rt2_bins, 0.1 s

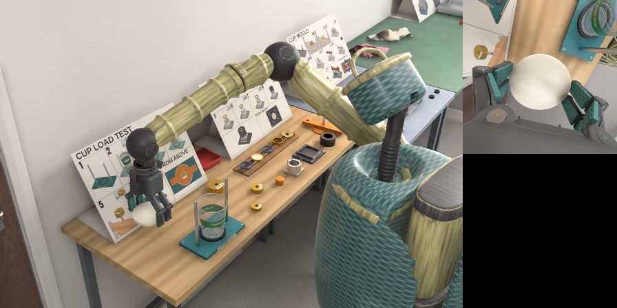R 537 397 144, 0 1 -100, -99 -16 0, 99. Camera -505 1040 1139, 61 -56 -55, -68 -73 -1

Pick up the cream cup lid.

0 123 118 142 128 128 128 52
